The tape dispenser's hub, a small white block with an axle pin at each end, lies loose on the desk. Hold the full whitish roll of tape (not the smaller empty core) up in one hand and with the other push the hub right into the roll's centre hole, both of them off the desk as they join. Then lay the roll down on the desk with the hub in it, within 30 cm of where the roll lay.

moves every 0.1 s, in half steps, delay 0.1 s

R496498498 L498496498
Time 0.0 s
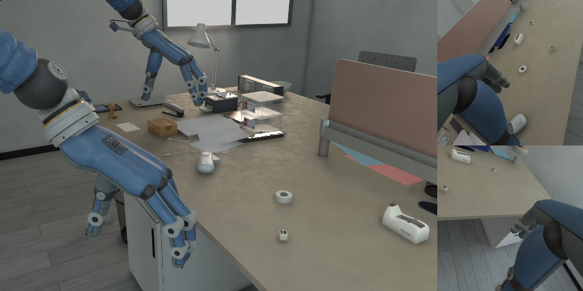C522 R466608403500600500597500477153t526483696i537667699m507668700r478668694e365477349 L463585566500600500403500523154t526517696i537333698m507332700r478331694e385464501

hold
Li501500500m501500500r500517502
R498496498 Li503500500m502500500r500566490
Li504500500m503500500r502592454
Lm503500500r504576417
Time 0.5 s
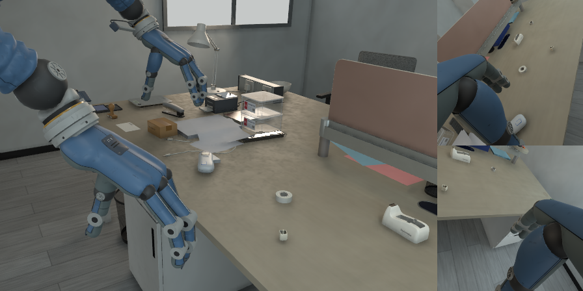C522 R465608403500600500597500477153t526483696i537667699m507668700r478668694e365477349 L463585566500600499403500523154t526517696i539333699m509332700r478382690e385464501

Lr504533429
hold
Lr500500490
hold
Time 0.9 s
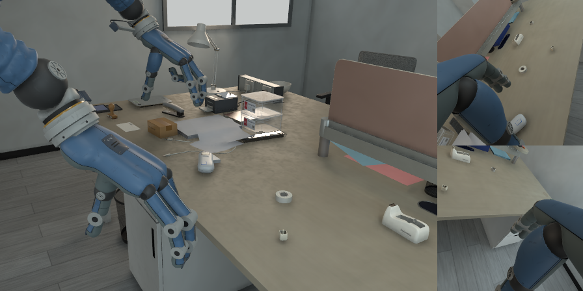C522 R466608403500600500597500477153t526483696i537667699m507668700r478668694e365477349 L463585566500600499403500523154t526518696i541333699m511332700r482436608e385464501

Lr500500499
Ri501500500m501500500r500484502
Ri503500500m502500500r500434490
Ri504500500m503500500r502407454
Rm503500500r504424417
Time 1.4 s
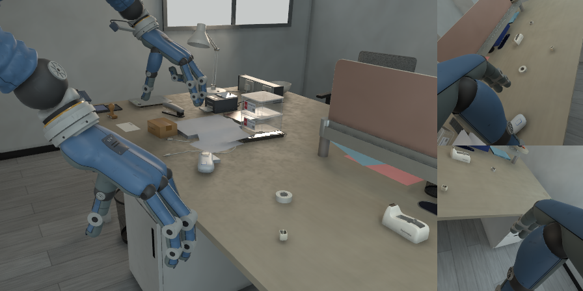C522 R466608403500600500597500477153t526483696i538667699m508668700r478639695e365477349 L463585566500600499403500523154t526518696i541333699m511332700r482436607e385464501

Rr504467429
hold
Rr500500490
Rt500501500i501498501m500499500 Lt500499500i501502501m500501500
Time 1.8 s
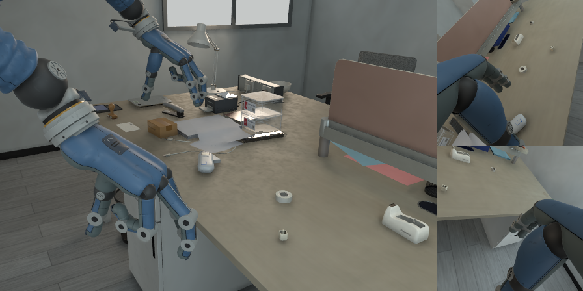C522 R466608403500600500597500477153t526482696i541667699m511668700r482564609e365477349 L463585566500600499403500523154t526518696i541333699m511332700r482436607e385464501

R504490510504500502500t500509502i501487501m500491500 L502498496t500491502i501513501m500509500
R513480527512502505500t500514502i500485501m500488500 L512504491t500486502i500515501m500512500
R524470539520504509500t500513502i500489500m500488500 L525508487t500487501i500511499m500512500
R528468541531506515500t500508500i500490499m500488500 L535512484t500492500i500510499m500512500
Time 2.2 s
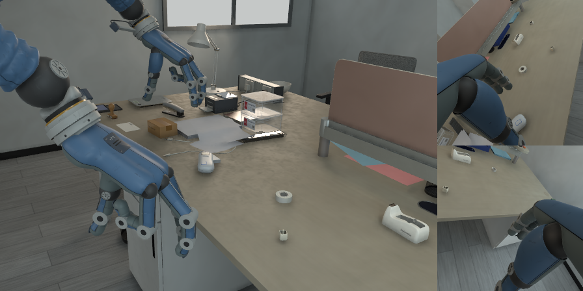C522 R466607405499600502597502477141t526490698i542654700m511659700r481564607e365477349 L464585566500600499403500523141t526510698i542346700m511341700r482436607e386464501

R528470537539506518500i500489500m500488500 L541516482i500512500m500512500
R526472533543506520500i500489500m500488500 L545518480i500514500m500512500
R523472529545508520500t500504498i500488500m500488500 L549518478t500496498i500513500m500512500
R521474529545508518500t500511500i500488500m500488500 L555520477t500489500i500513500m500512500
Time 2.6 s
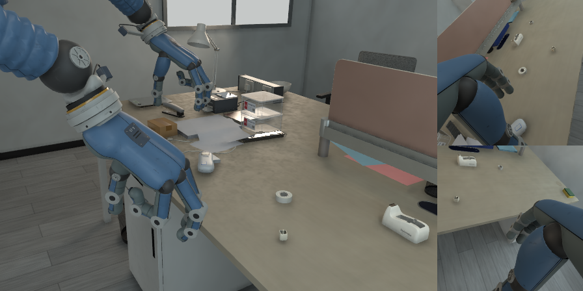C522 R471602413489597521595516475118t527499698i542641700m511644700r481564607e369486339 L471589563499600499403499523117t527501698i542361700m511356700r482436607e390467500

R521476529545508518500t500512500i500488500m500488500 L559522477t500488500i500506500m500512500
R521478529545508518500t500512500i500488500m500488500 L561524477t500488500i500505500m500505500
R521478529545508520500t500511500i500488500m500488500 L563524475t500489500m500505500
R522478531545508520500t500511500i500488500m500488500 L561526473t500489500m500504500
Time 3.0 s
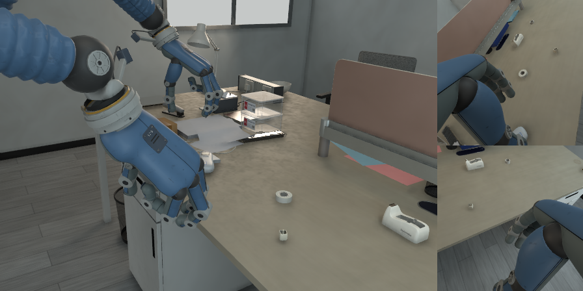C522 R474598420479587544592533477089t527512698i542625700m511628700r481564607e374498329 L481593559499600499403499523091t527488698i542372699m511370700r482436607e395472499

R522478531545508520500t500511500i500488500m500488500 L561524473t500498500i500502500m500503500r500500499
R522478531545510520500t500511500i500488500m500488500 L561524473t500492500i500506500m500507499r500499496
R520480531545510520500t500511500i500494500m500488500 L561524473t500499500i500501500m500501500r500499500
R520482531545510520500t500511500i500494500m500495500 L561524475t500490499i500503500m500504499r500500499
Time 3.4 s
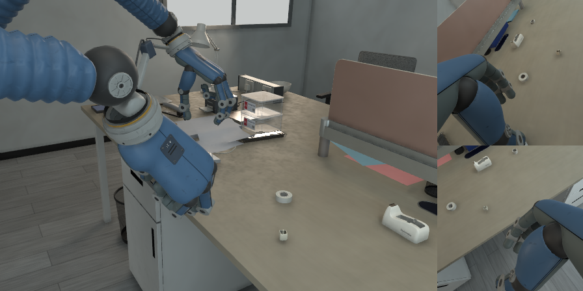C522 R478594426472571565586549483059t527526698i542609700m511612700r481564607e378512323 L492598555498600499403499523078t527480698i542376699m511375699r482435605e401478498

R520482533545508520500t500511500m500495500 L563524475t500499500i500497500m500497500r500501502
R520482533543508520500t500512500e528592507 L563524475i500497500
R518482535543508520500t500502500m500499500e527590511 L563524475
R518482537543510520500t500505499i500496499m500496499r500501498e527596513 L561522473
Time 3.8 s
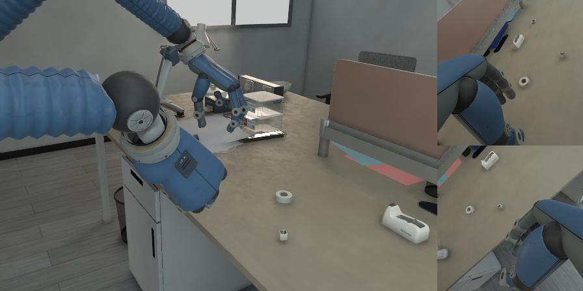C522 R482590433468549581578562493038t527540698i542603700m511604700r481564607e382526321 L503603551498600499403499523074t527475698i542375699m511375699r482436606e406485497

R516482537545510520500t500504500i500499500m500499500r500501500e527612513 L561522473t500501500
R516484535545510520500i500501500e523618515 L561522473
R516486535545508520500t499500500i500501500r500500501e521626523 L563524473502500496500
R516484537545508520500t500507498i499497499m500497499r500500497e522624533 L563524475
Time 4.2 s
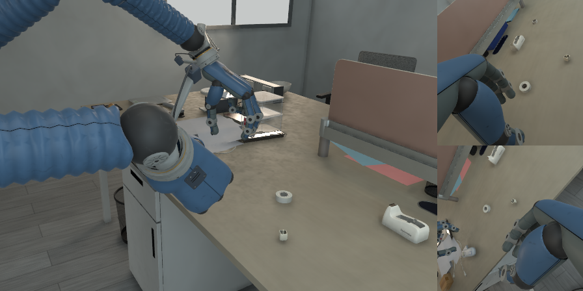C522 R485586440468524592570571506031t527545698i542602700m511602700r481565606e385541321 L513607547498600499403499523076t527476698i542374699m511374699r482436606e411492497

R516484539545508522500t500502500i500501500m501500500r500499500e518622541 L563524475
R514484539543510522500i500501500e516624545 L561524475
R514484541543510522500e512620551 L561524473
R514484541545510520500m500501500e507620556 L561524473
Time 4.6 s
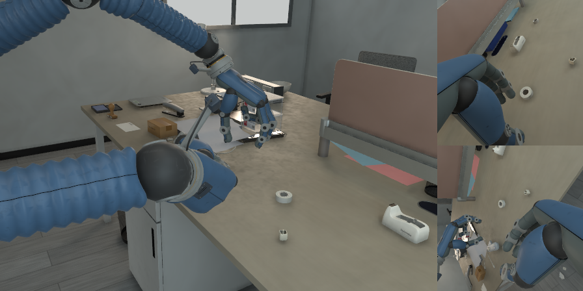C522 R489582447471497596562576522028t527547698i541602699m511602699r481564606e387560324 L524612543498600500403498523076t526476698i542374699m511374699r482436606e416500497

R514484541545508520500e505614566 L561524473
R512484545545508522500e501612572 L563524475
R512484545545508522500e500606578 L563524475
R510484548545508522500e496598580 L563524475
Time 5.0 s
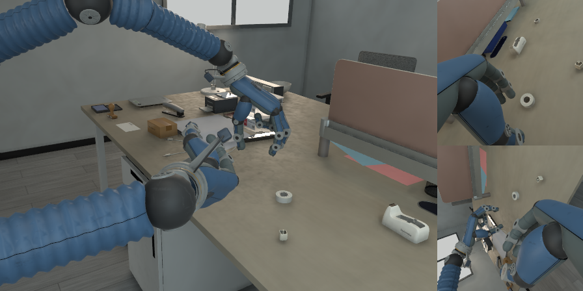C522 R492578453477470593554575537030t527547698i541602699m511603699r481564606e387577331 L535617539498600500403498523076t526476698i542374699m511374699r482436606e421509498

R512482545545510522500e496586580 L561524473
R512480547543510522500e494576582 L561526473
R512480547543508522500e494566586 L559528475
R510480550543508522500 L555532477
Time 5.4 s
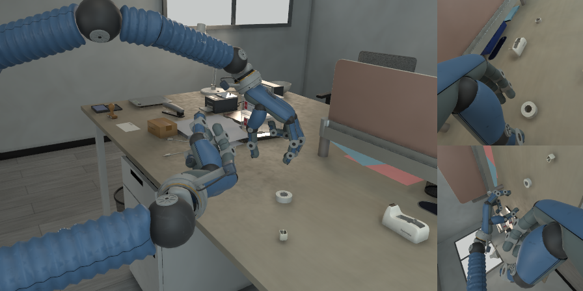C522 R496574460486446583547570553030t527547698i541602699m511603699r481564607e386592341 L546622535498600500403498523076t526476698i542374699m511374699r482436606e425520500

R510480548545508522500 L549538480
R510478550545508522500e485564609 L541540482
R510478550543508522500e481560615 L531542482
R510478550543508522500 L521540489
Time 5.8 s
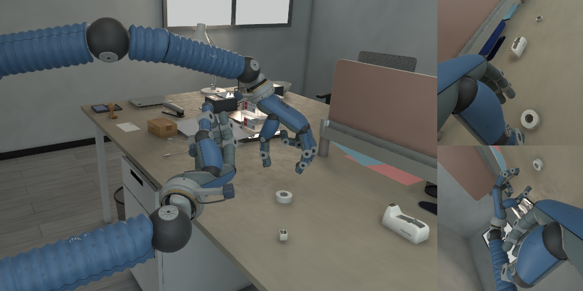C522 R499570468497426567542560568030t527547698i541602699m511603699r481564607e384603354 L555629532498600500403498523076t526476698i542374699m511374699r482436606e428533505

R510474552543510522500 L514538491
R513470557541510522500 L506534494
R515470557535508518500 L500530496
R515468553525504513500 L496524498
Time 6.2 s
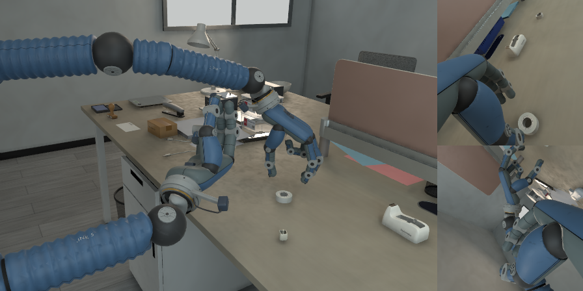C522 R502566475510413547538547579030t527547698i541602699m511603699r481564607e380612372 L559636530499600500403499523076t526476698i542374699m511374699r482436606e430541508

R512474539 L494516500
hold
hold
hold
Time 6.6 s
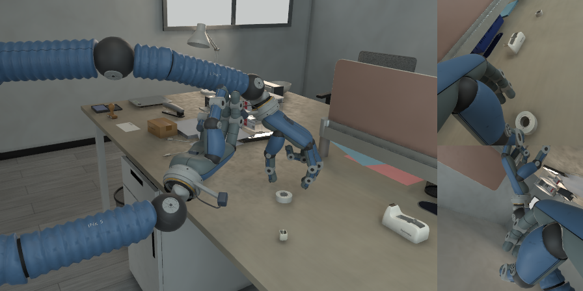C522 R506562482515408537538540584030t527547698i541602699m511603699r481564607e380611384 L560640530500600500403500523076t526476698i542374699m511374699r482436606e430543508

hold
L494494498
L492498498t500495500i500505500m500504500
L486510495
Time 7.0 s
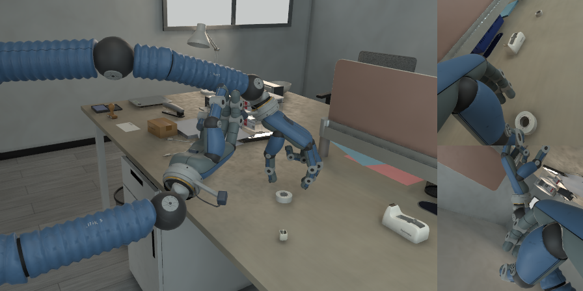C522 R506562482516409537537541583030t527547698i541602699m511603699r481564607e380611384 L560640530500600500403500523076t526476698i542374699m511374699r482436606e430543508

L479522489m500504500
L479532487t500495499i500502500r500499499
L481536487t500501500i500499500m500499500r500500501
L486538491t500495500i500503500m500502500r500500499
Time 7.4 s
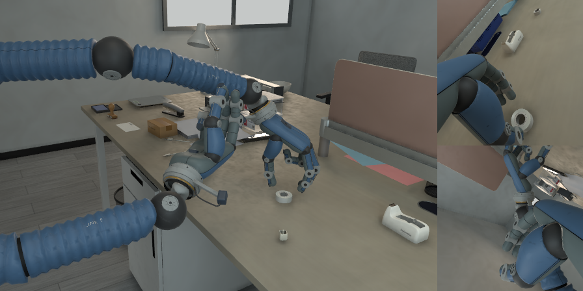C522 R506562482516409538537541583030t527547698i541602699m511603699r481564607e380611384 L558644529500600500403500523066t527471698i542379700m511379699r482436606e430543506

L488538495t500502500i500500501m500501500r500500501
L492534498t500501500i500500501
L492524498i500499500
L494512498
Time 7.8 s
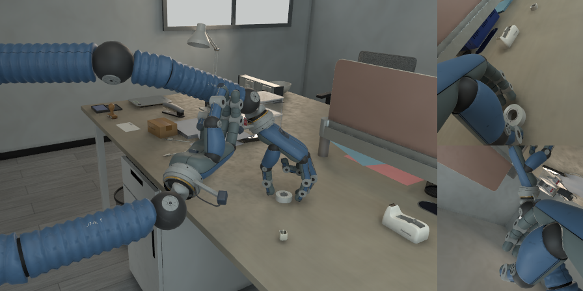C522 R506562482516409538537541583030t527547698i541602699m511603699r481564607e380611384 L557651528500600500403500523065t527470698i542380700m511380699r482435606e430546505

hold
hold
Li500499500
R496496498
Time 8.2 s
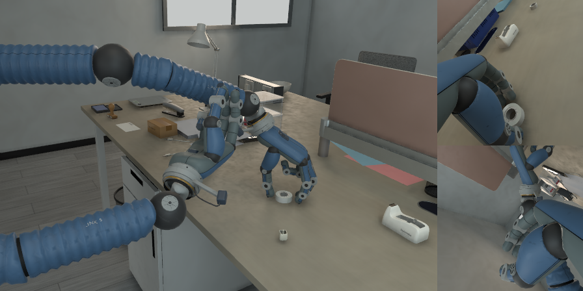C522 R506562482516409538537541583030t527547698i541602699m511603699r481564607e380611384 L557652528500600500403500523065t526471698i542380700m511380699r482435607e430547506

Li500501500
L492500498t500495500i500505500m500504500
L492496498
L490494498i500505500m500504501
L490494496t500496500i500505500m500504501
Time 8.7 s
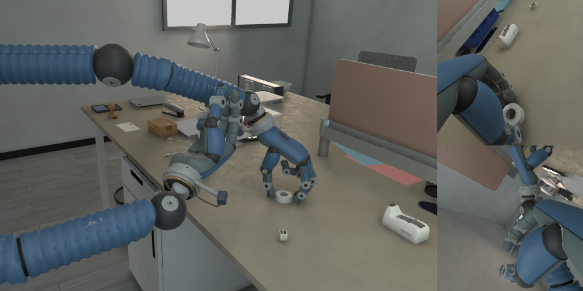C522 R506562482516409538537541583030t527547698i541602699m511603699r481564607e380611384 L557652528500600500403500523058t526468698i542384700m511383699r482435607e430547506

L490494496t500496500i500505500m500504500
Li500505500m501505500
Lt500496500i500505500m501505500
Lt500496500i500505500m500505500
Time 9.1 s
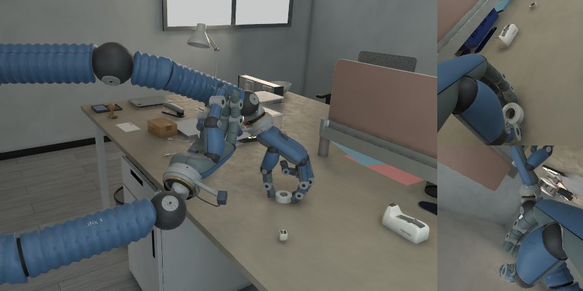C522 R506562482516409538537541583030t527547698i541602699m511603699r481564607e380611384 L556652528500600500403500523050t526465698i542389700m511388700r482435607e430546504

Lt501500500i500506500m500506500
Li500506500m500501500
Li500507499
Li500508499
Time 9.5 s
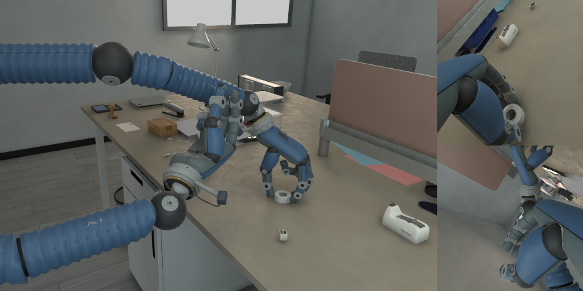C522 R506562482516409538537541583030t527547698i541602699m511603699r481564607e380611384 L556652528500600500403500523049t526467698i542393700m511391700r482435607e430546504

Lt500494499i499504499m500503499
Lt501489498i499505498m500506498r500500496
Lt501484498i498507498m499507498r500500495
Lt501484498i499508498m499507498r500500495
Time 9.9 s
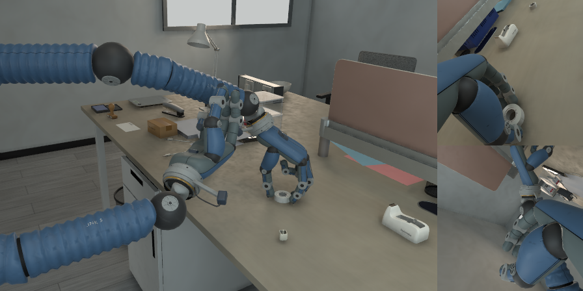C522 R506562482516409538537541583030t527547698i541602699m511603699r481564607e380611384 L556652528500600500403500523047t526467698i542394700m511392700r482435604e430546504

Lr500500495
Lm500507498r500500495
Lt501485497i499509498r500499495
Lr500499496
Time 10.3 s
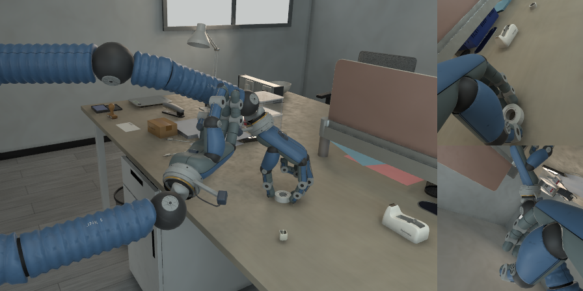C522 R506562482516409538537541583030t527547698i541602699m511603699r481564607e380611384 L556652528500600500403500523046t526466698i542394700m511392700r482435598e430546504

L494494498r500499496
L494480498r500499496
L494456498r500499497
L494422498r500498498
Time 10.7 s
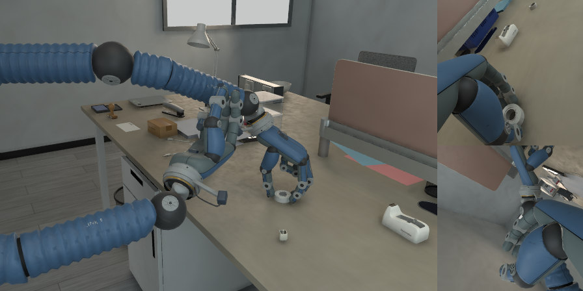C522 R506562483516409538537541583030t527547698i541602699m511603699r481564607e380611384 L556651528500600500403500523046t526466698i543395700m511393700r482434592e430546504

L490394496r500498498
L486378493496502500500
L481368489492504502500
L477364485488506505500e493450530
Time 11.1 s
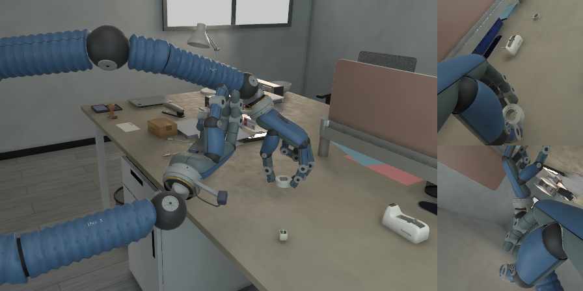C522 R506562482515409538537541583030t527547698i541602699m511603699r481564607e380611384 L555635527501600499403501523046t526466698i543394700m511393700r482431590e429536501

L473362483486508507500
L469362481484508507500
L465362478484508507500
L463362476482508507500
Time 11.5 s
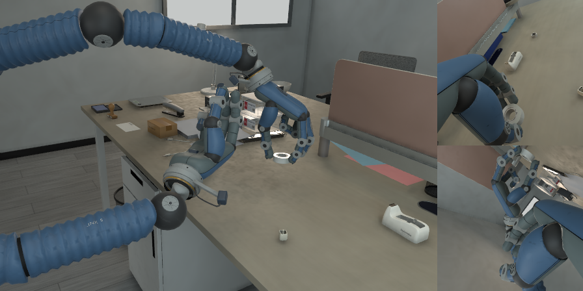C522 R506562483515409538537541583030t527547698i541602699m511603699r481564607e380611384 L551614524498600491404501527046t526466698i543394700m511393700r482431590e426522502

L463364474482508509500
L463364474484508509500
L465366474484508509500
L463366474484508507500
